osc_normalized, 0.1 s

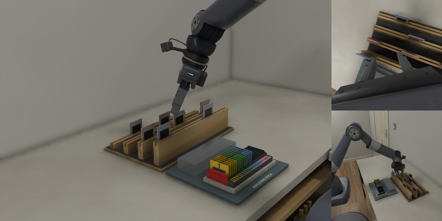R 629 36 136, 23 30 -93, 73 -68 -4, 56. Base. Camera -107 641 458, 75 -58 -33, -62 -78 -3

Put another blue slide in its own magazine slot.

[0.094, 0.031, -0.004, -0.017, 0.005, -0.116, -0.02, 0.000, 0.000, 0.000]
